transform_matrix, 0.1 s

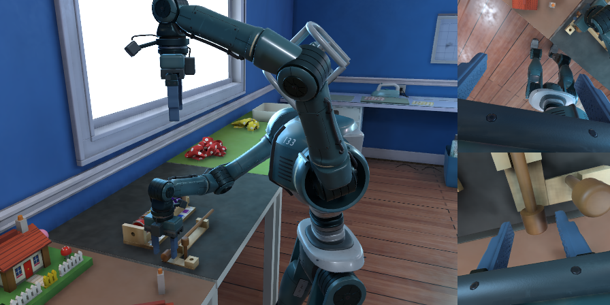R 491 36 46, 0 0 -100, -89 45 0, 53. L 420 233 531, 0 0 -100, 0 -100 0, 110. Base. Camera 356 1055 694, -6 -95 -31, -100 7 -1
right matrix: -0.450 -0.893 0.004 0.491 -0.893 0.450 0.004 0.036 -0.006 -0.002 -1.000 0.046; gripper: 0.053
left matrix: 1.000 0.001 0.000 0.420 0.001 -1.000 -0.001 0.233 0.000 0.001 -1.000 0.531; gripper: 0.110
base: 0.000 0.000 0.000

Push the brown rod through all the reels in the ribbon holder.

right matrix: -0.450 -0.893 0.004 0.490 -0.893 0.450 0.004 0.036 -0.005 -0.002 -1.000 0.033; gripper: 0.044
